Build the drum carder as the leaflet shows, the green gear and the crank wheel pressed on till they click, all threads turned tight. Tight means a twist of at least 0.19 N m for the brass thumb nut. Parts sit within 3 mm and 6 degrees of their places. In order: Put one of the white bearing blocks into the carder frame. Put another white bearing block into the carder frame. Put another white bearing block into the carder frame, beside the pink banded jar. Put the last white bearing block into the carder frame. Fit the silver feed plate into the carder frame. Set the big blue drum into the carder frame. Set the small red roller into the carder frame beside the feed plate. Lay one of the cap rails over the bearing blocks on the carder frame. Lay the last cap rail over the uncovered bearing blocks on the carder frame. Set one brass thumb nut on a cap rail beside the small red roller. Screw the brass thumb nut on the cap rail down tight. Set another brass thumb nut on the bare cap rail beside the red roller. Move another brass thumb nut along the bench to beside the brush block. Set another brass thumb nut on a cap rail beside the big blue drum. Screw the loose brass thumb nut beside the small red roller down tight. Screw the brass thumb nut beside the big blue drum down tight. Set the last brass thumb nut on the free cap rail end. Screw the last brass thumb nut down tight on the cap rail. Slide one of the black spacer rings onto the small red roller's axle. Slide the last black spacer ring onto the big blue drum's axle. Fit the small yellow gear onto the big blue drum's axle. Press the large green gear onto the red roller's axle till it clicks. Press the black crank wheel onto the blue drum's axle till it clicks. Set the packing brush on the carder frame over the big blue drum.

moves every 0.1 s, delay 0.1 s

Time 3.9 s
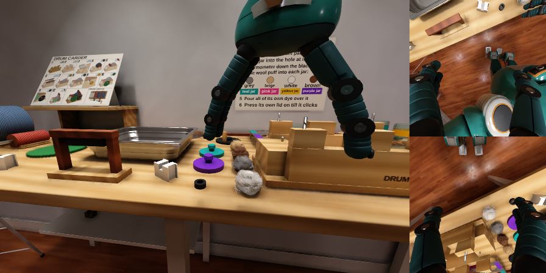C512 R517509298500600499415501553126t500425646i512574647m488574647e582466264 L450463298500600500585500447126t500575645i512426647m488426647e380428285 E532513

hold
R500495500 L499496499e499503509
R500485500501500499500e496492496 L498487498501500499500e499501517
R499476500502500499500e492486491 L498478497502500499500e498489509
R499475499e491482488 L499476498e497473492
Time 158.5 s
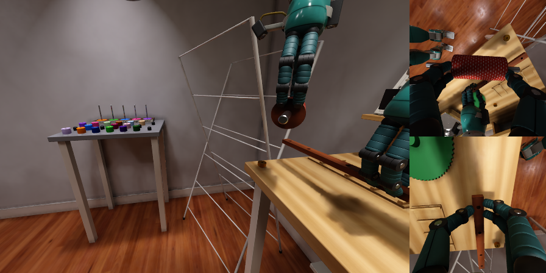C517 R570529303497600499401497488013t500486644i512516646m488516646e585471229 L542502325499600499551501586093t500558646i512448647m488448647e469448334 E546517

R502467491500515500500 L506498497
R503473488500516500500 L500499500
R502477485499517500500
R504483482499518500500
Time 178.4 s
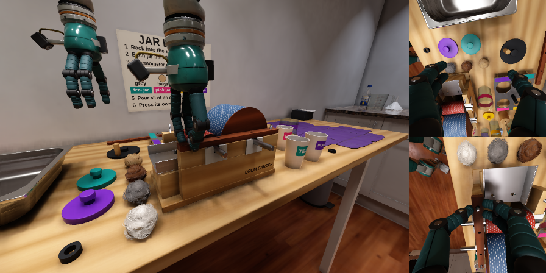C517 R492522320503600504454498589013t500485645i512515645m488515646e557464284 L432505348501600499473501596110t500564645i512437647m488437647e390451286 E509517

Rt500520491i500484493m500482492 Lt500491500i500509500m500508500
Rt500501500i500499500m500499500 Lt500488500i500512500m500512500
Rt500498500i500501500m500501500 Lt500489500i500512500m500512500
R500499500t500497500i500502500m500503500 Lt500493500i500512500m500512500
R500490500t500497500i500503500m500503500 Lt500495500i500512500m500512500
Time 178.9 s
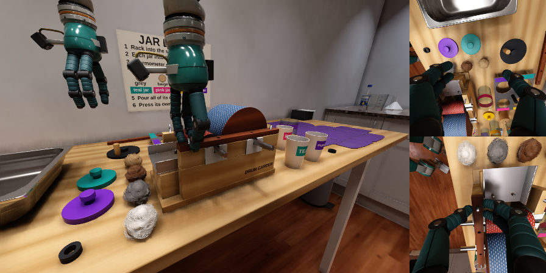C517 R492522320503600504454498589018t500482645i512517646m488517646e557464284 L432505348501600499473501596086t500553646i512450647m488450647e390451286 E509517

R502479499t500495500i500505500m500505500 Lt500496500i500512500m500512500
R513475495500501500500t500495500i500505500 Lt500494500i500512500m500512500
R524479491500503500500e525486495 Lt500492500i500512500m500512500
R534484489500505500500i500502501e535489493 Lt500491500i500512500m500512500
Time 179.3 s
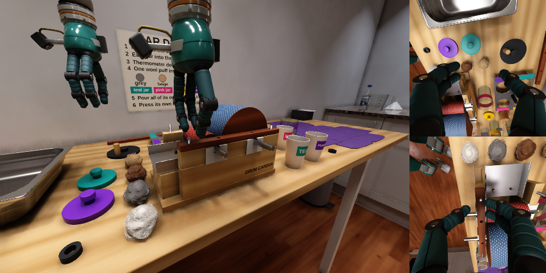C517 R497513318503600504456498590028t500477645i512522646m488522646e563459283 L432505348501600499473501596066t500547646i512464647m488464647e390451286 E509517

R539488487499505501500e540493491 Lt500491500i500511500m500511500
R544494485499505501500m500501500e545497489 Lt500489500i500505500m500505500
R548496485500506500500 Lt500488500i500504500m500505500
R549498484499506500500 Lt500488500i500502500
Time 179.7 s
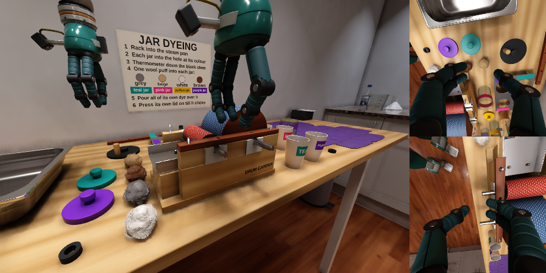C517 R518509311502600504465498594030t500476645i512523647m488523646e582456278 L432505348501600499473501596042t500533646i512473647m488474647e390451287 E509517

R549497483499506500500 Lt500497499i500505499m500505499
R550498483499507500500 Lt500486496i500513497m500513497
R550499484499507500500 Lt500496499i500503499m500503499
R549498484500506500500e540496468 Lt500485496i500509497m500509497
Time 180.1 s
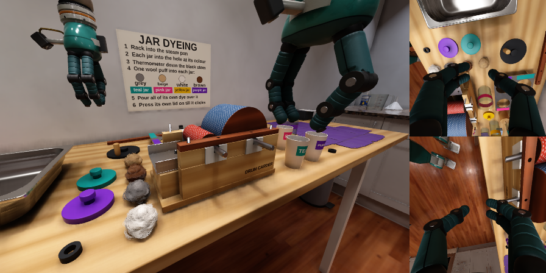C517 R540508304502600503474498597030t500476645i512523647m488523646e601457267 L432505348501600499473501596024t500523644i512481645m488481645e390451286 E509517

R550498484500506500500e538495464 Lt500503502i500493502m500493502
R549499483499506500500
R546499484499506500500
R529499491
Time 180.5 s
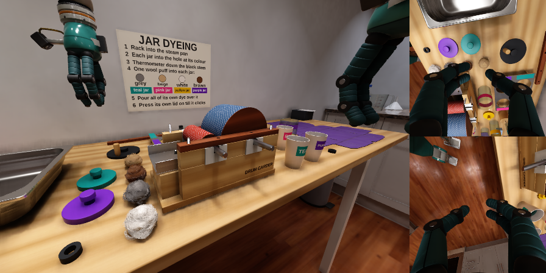C517 R560508297502600502482498598030t500476645i512523647m488523646e616456251 L432505348501600499473501596032t500525645i512476647m488476647e390451287 E509517

Li500499500
R500500500 Lt500501500
hold
R500500500
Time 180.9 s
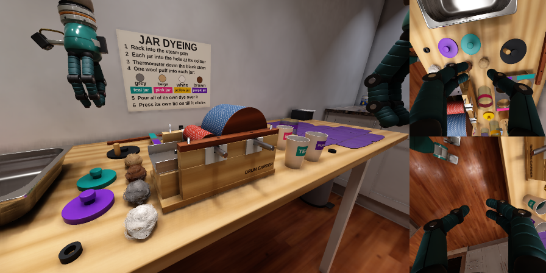C517 R561508296502600502482498598030t500476645i512523647m488523646e618455249 L432505348501600499473501596034t500526645i512475647m488475647e390451286 E509517

B500502505
B499505515
B499508526
B498512537
